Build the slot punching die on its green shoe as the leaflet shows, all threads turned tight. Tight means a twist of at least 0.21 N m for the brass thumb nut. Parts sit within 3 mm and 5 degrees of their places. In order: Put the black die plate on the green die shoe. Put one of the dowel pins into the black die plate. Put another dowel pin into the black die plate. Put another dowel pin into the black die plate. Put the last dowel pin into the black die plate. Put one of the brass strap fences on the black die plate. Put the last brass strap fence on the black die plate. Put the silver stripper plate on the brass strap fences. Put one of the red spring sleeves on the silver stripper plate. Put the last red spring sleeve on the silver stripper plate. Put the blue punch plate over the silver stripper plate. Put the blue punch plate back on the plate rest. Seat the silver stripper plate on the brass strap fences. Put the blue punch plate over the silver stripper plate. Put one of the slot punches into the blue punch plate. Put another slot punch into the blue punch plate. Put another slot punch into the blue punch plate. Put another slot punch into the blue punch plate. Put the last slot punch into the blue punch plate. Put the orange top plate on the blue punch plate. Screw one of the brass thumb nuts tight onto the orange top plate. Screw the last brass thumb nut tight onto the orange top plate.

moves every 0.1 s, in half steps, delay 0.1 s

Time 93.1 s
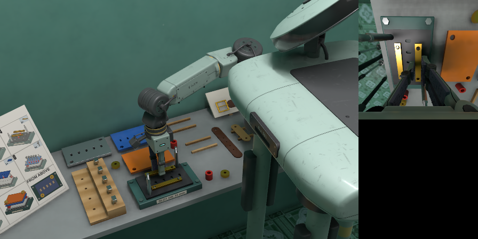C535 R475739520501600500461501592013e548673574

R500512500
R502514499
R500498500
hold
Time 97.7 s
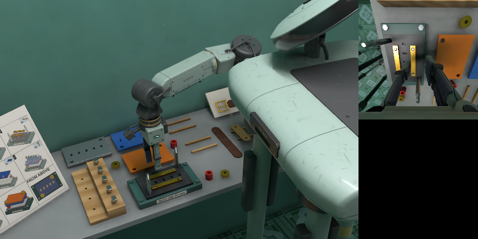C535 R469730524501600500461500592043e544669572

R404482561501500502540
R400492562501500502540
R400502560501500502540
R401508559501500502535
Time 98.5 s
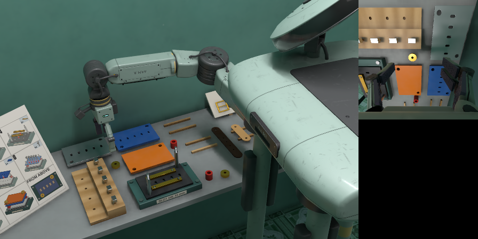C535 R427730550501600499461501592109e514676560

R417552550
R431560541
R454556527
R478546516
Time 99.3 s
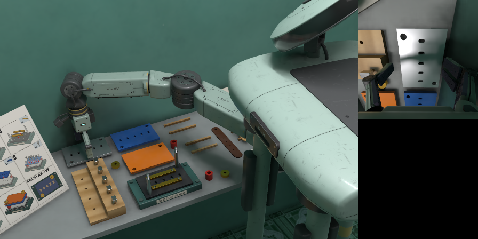C535 R410745560500600500461500592109e499686550

hold
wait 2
R497510505
R495520512
R497528509
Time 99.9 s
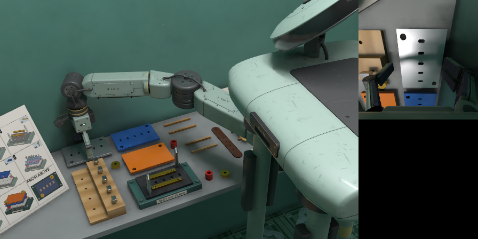C535 R409746561500600500461500592109e499687550

R499526503
R500516500
hold
hold
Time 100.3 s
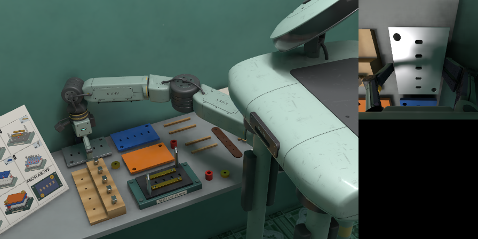C535 R409751562500600500461500592109e498689550

R500500500500500500481
hold
hold
hold
R502500499500500500500
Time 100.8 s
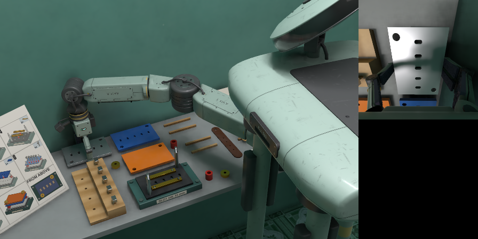C535 R409751562500600500461500592104e498689550

hold
hold
hold
R501476497
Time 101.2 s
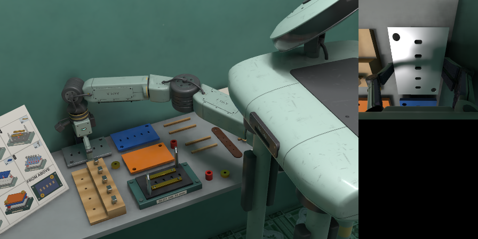C535 R409751562500600500461500592104e499689550

R508452493
R529424480
R553410464
R574416451
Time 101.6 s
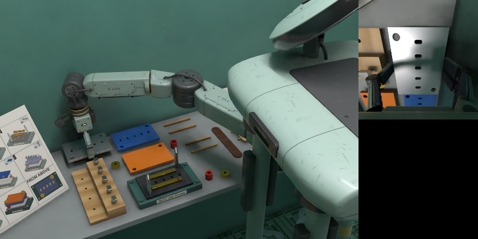C535 R412743560500600500461500592104e502685552

R588428440
R594442434
R598448432
R598454432
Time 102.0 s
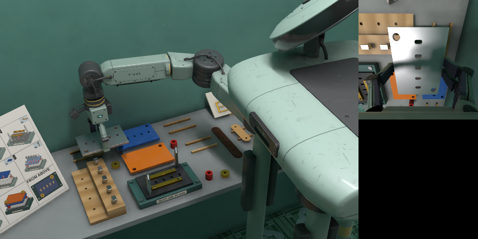C535 R429729548499600501461499592104e519674563

R599458430
R603464429
R603468429
R601474429
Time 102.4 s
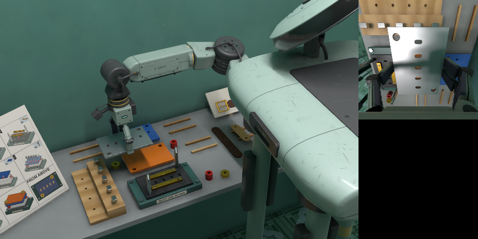C535 R453721531499600501461499592104e538665569

R602480427e554486510
R592492434
R574502449
R546512468
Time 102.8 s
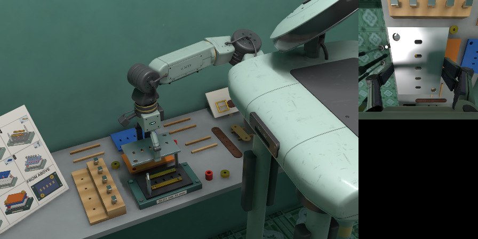C535 R474719517499600501461499592104e548663570

R520516485
R506512494
hold
hold
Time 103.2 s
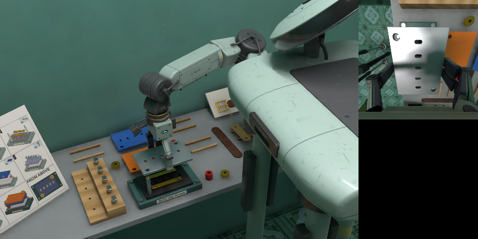C535 R478723514500600500461500592104e549664571

hold
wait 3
R497500499
R497508499
R500514500
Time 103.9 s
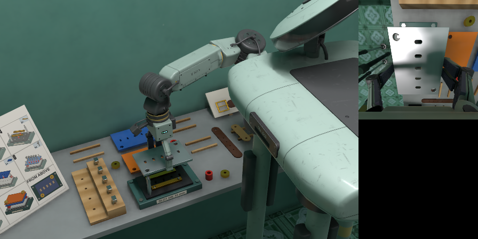C535 R478724514500600500461500592104e548665571

R502518499
R500520500
R500522500
R502532499
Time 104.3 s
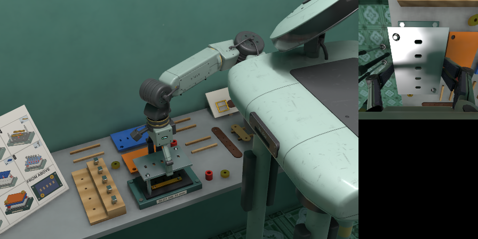C535 R478729514500600500461500592104e548667572

R500544500
R500546500
R500540500
R501526497
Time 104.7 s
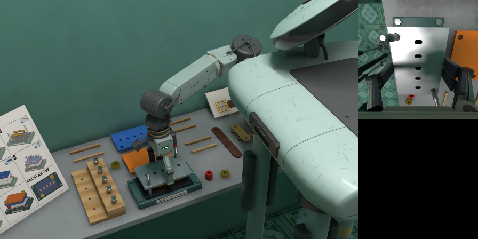C535 R478739514500600500461500592104e546671573

R499514498
R500502500
hold
R500502500501500504500
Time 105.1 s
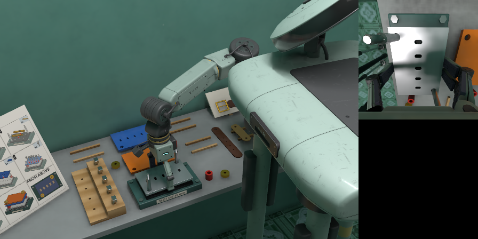C535 R478742514501600500461501592104e546672573

hold
R500500500
R500504500501500502510
R500504500501500502509
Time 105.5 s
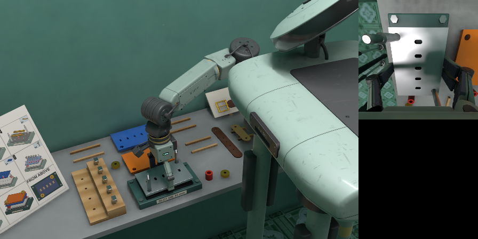C535 R478742514501600500461500592104e546672573

R500502500
R500498500
hold
hold
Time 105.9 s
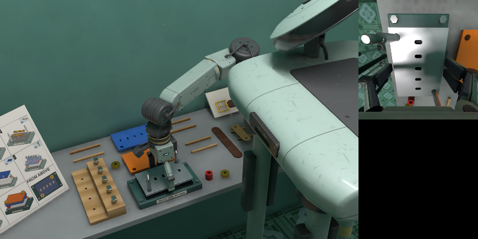C535 R478743514500600500461500592113e546672573

hold
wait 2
R500470500
R500440500
R500420500
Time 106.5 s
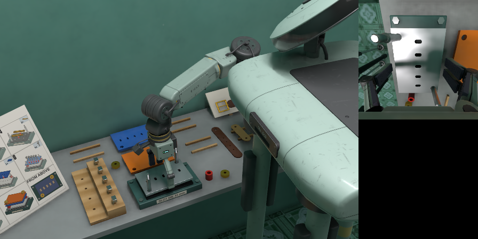C535 R478736514500600500461499592113e547669572

R500414500
R500428500
R500448500
R500472500
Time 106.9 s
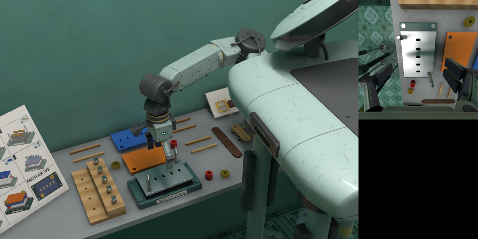C535 R478721514499600500461499592113e549663570

hold
R500500500
hold
B499499500
B492495500
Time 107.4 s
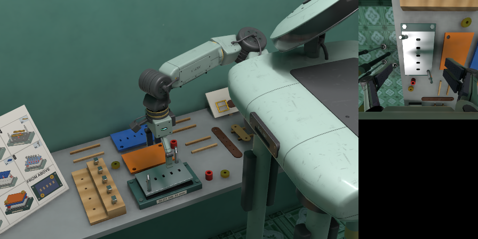C535 R478720514500600500461500592113e549662570

B480486500
B468478501
B462474501
B465476500
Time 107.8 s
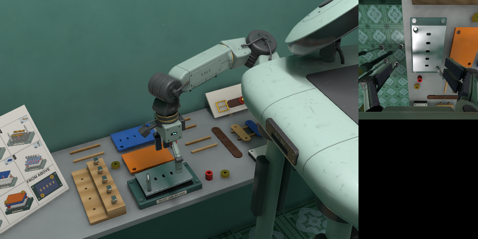C535 R489720505500600500461500592113e559662561

B474481500
B488491500
hold
hold
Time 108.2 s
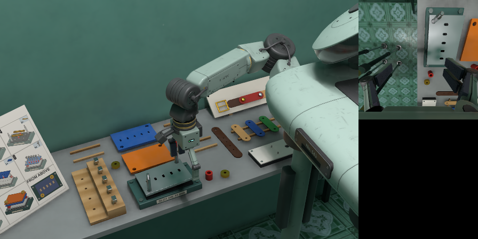C535 R496720499499600501461499592113e567662556

hold
hold
hold
hold
R514512517500498500460
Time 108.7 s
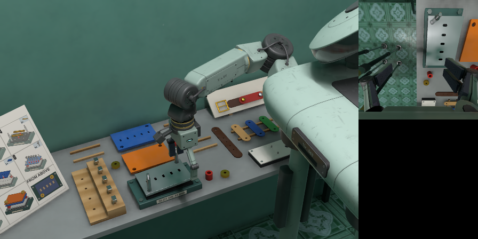C535 R495720500500600500461500592113e566662556

R529524537500496500460
R546540559500494500460
R559552571500490500460
R562558574500486500460
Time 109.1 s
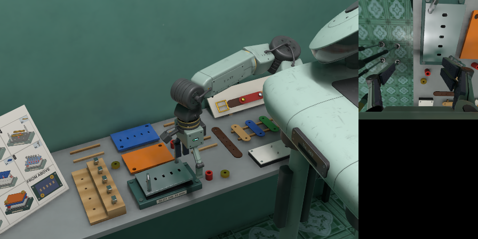C535 R503727509500600500457499590095e581669560

R556558570499486498460
R542550552499488498460
R527538531500492500465
R513520513
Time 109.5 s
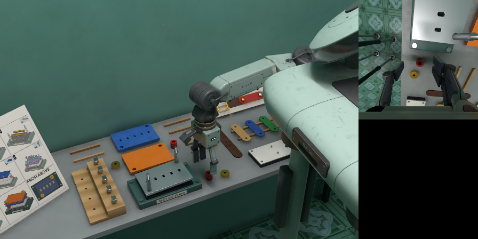C535 R513738522500600499449501586059e596678561

R503506503
hold
hold
hold
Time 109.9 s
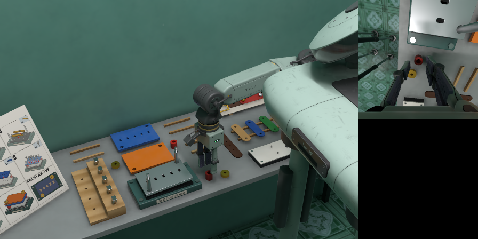C535 R514740523500600500448500586038e597679561

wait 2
R498516501
R498532501
R500536500
R500530500
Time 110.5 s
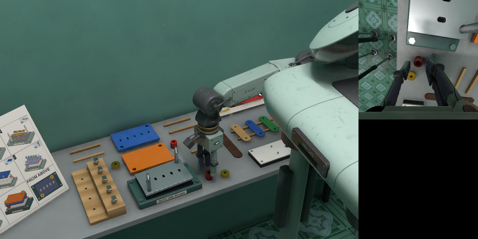C535 R514744523500600500449500586038e596681562

R500518500
hold
hold
R500500500502500499474
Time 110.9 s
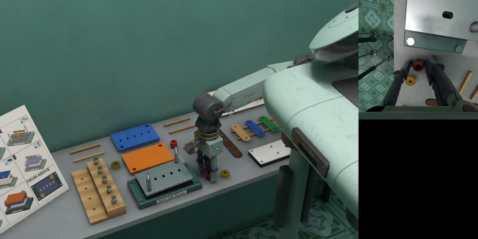C535 R514747523500600500448500586038e596682562

R500500500
hold
hold
hold
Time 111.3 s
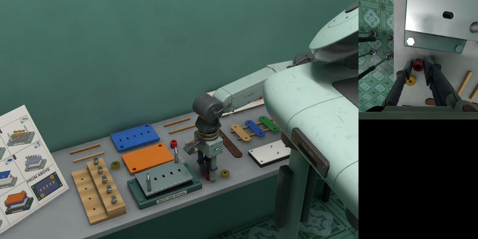C535 R514747523500600501448499586024e595682562

hold
hold
hold
hold
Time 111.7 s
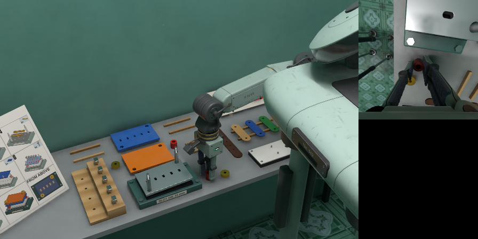C535 R514747523500600501448499586021e595682562

hold
R500480500
R500454500
R494428502
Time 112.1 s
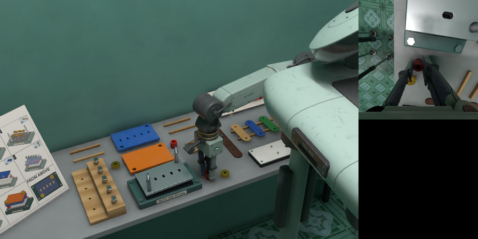C535 R514746523500600501448500586021e596681562

R487412504499498498500
R467404509499494498500
R445410512500492500500
R424424518500490500500
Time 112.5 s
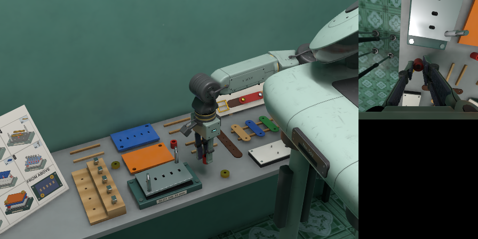C535 R509726524500600500446500584021e590670560

R414446521500488500500
R418468520500490500500
R432486516503492501500
R459506509503494501500
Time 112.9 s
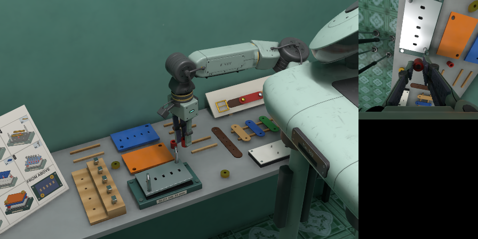C535 R492715528501600500440501580021e575667559

R483516506
R497514503
R498506501
hold
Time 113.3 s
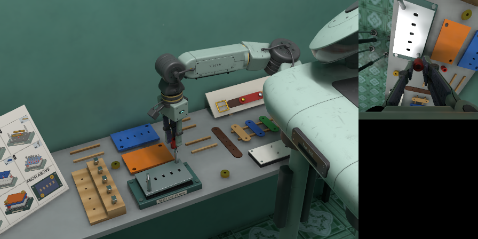C535 R489717529500600501438500579021e573668559

hold
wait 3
R502506499
R503512501
R501518502
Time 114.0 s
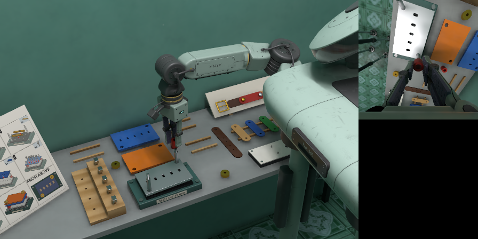C535 R489718529500600501439499579021e573669559

R500522500e500518506
R500524500
R500528500
R500534500
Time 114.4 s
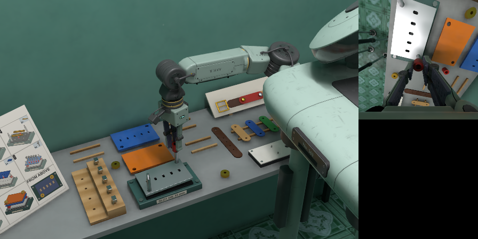C535 R489723529500600501439499579021e573672560

R500542500
R500546500
R500544500
R500530500
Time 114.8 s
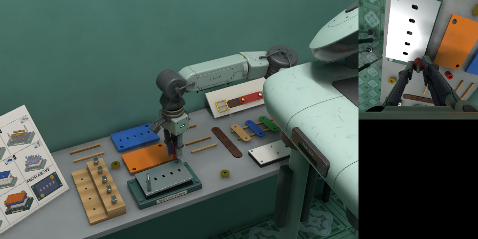C535 R489732529500600501438500579021e573676561

R500518500
R500508500
hold
hold
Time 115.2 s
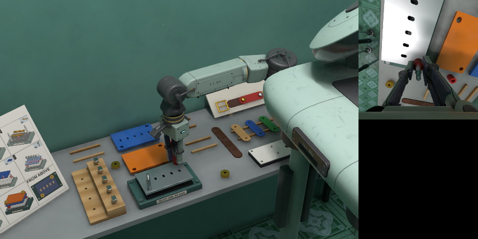C535 R489735529500600501439500579021e573677562

R500502500
R500500500500500500511
hold
hold
hold
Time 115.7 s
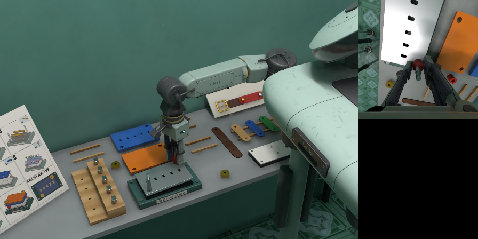C535 R489735529500600501439500579032e573677562

hold
hold
R500476500
R501448502500500500506
R500420506
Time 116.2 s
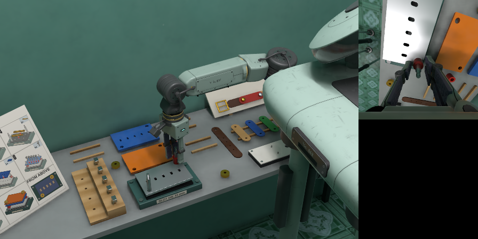C535 R489732529500600501439499579032e573676561

R498408513500504500500
R497424530500510500500
R495454550500514500500
R494494573500522500500
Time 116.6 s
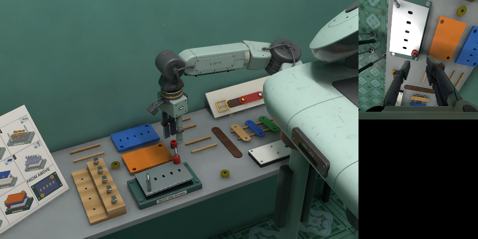C535 R488714536500600501444499583038e574667559

R494528590500526500500
R493556595498528501500
R493574595500528500500
R494586584500526500500
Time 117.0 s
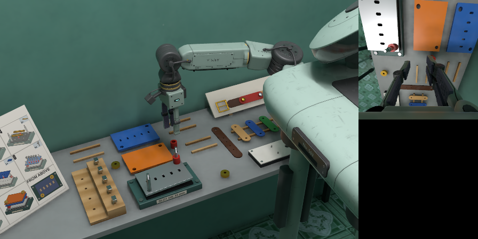C535 R487722553500600499459501591038e576671560

R495588569500520500500
R498572545503512501500
R498554526503508501500
R499528509
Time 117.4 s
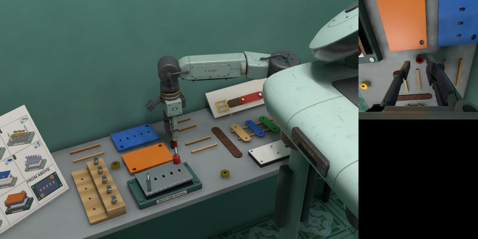C535 R486739566500600500472500596038e576681563

hold
hold
hold
hold
hold
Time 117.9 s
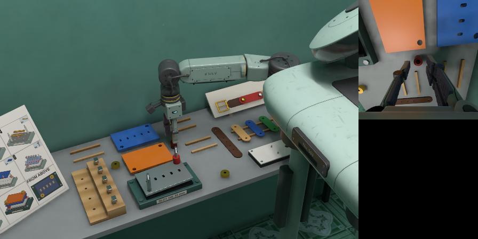C535 R486741566500600500472500596038e576681563

hold
R499514498
R497528499
R498532501
R500526500
